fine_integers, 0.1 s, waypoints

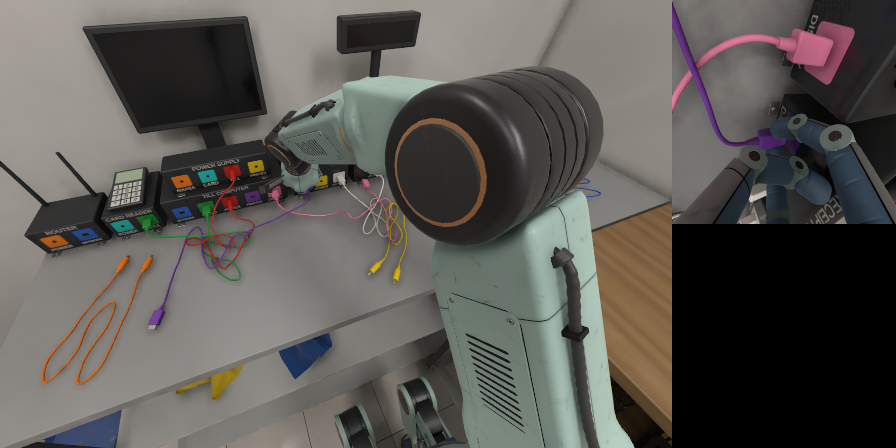R 645 68 43, 52 -14 -84, 81 -24 54, 23, tips 0 29 102, 9 -10 140, -17 -1 146. Base. Head -21 47. Camera 88 182 491, 64 -24 -73, -35 -94 0
64472,6834,4298,21210,15854,4783,2342,0,2851,10236,921,-970,14014,-1723,-83,14601,0,0,0,-3603,8199

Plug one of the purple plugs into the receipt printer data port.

64980,7076,4243,21178,15952,4738,800,0,2842,10243,-1200,-6,13200,880,-295,13373,1,-72,3,-3489,8199
